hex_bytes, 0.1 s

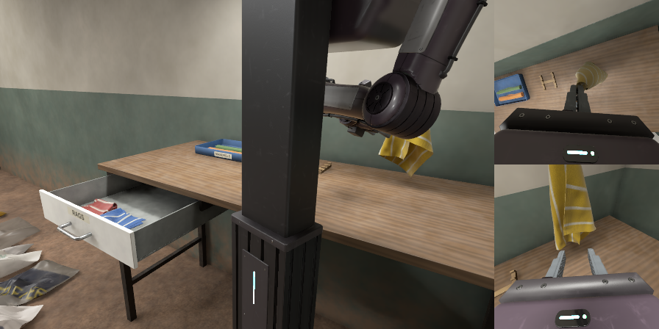R 406 154 877, 80 44 40, 45 0 -89, 43. L 520 -60 949, 3 95 32, 57 24 -78, 2. Base. Camera 1202, 0 28 96, 100 0 0

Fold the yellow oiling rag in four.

8008008008008008009B9800800800800800800FFF800800800
